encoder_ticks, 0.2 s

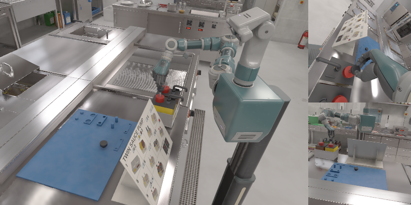R joints 74 120 -79 116 130 -67 -70, 274 -422 252, 0 0 -100, 55 84 -1, 15, tips 15 32 124, 24 62 125, 6 62 125, -9 40 66, -22 39 59. Torso joints 839. Base. Camera 475 683 892, -12 -82 -57, -99 10 8
2884,3413,1145,3364,3526,1283,1255,15,15,32,124,24,62,125,6,62,125,-9,40,66,-22,39,59,839,0,0,2048

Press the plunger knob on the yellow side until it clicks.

2884,3413,1145,3364,3526,1283,1255,11,15,31,124,24,61,125,6,61,125,-10,40,66,-21,39,59,839,0,0,2048
